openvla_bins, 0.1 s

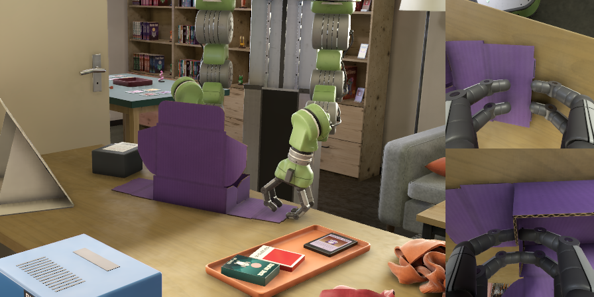R -152 84 1657, -19 97 -12, 89 12 -44, 0, tips 18 -10 130, 18 4 129, -18 6 128, -18 -5 129. L 155 166 1514, -23 91 34, 85 36 -38, 27, tips 18 22 132, 18 -20 130, -18 -20 130, -18 23 132. Base. Camera 1283, 2 -97 -24

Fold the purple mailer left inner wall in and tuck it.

128 128 128 128 128 128 0 128 128 128 128 128 128 128 128 128 128 128 128 126 122 128 127 128 128 27 128 128 128 128 128 128 128 128 128 128 128 128 128 128 128
